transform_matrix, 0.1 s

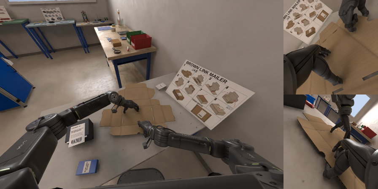R 373 -22 4, 10 20 -97, 89 42 18, 28, tips 13 11 90, 13 68 91, 5 37 62, -8 33 56, -18 32 50. L 515 45 13, 1 -2 -100, -10 99 -3, 81, tips 13 8 103, 18 -89 104, 3 -90 105, -11 -90 102, -24 -88 86. Base. Camera 131 -6 610, 68 -5 -74, -7 -100 0
right matrix: -0.448 0.889 0.098 0.373 0.883 0.424 0.200 -0.022 0.136 0.176 -0.975 0.004; gripper: 0.028; thumb: 0.013 0.011 0.090; index: 0.013 0.068 0.091; middle: 0.005 0.037 0.062; ring: -0.008 0.033 0.056; little: -0.018 0.032 0.050
left matrix: -0.995 -0.103 0.011 0.515 -0.103 0.994 -0.025 0.045 -0.009 -0.026 -1.000 0.013; gripper: 0.081; thumb: 0.013 0.008 0.103; index: 0.018 -0.089 0.104; middle: 0.003 -0.090 0.105; ring: -0.011 -0.090 0.102; little: -0.024 -0.088 0.086
base: 0.000 0.000 0.000

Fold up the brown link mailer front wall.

right matrix: -0.426 0.898 0.111 0.384 0.894 0.399 0.201 -0.023 0.136 0.185 -0.973 0.010; index: 0.013 0.067 0.091; ring: -0.008 0.034 0.056; little: -0.017 0.032 0.049
left matrix: -0.995 -0.099 -0.001 0.513 -0.099 0.995 -0.002 0.047 0.001 -0.001 -1.000 0.005; gripper: 0.071; thumb: 0.013 0.006 0.104; middle: 0.005 -0.078 0.108; little: -0.023 -0.088 0.086
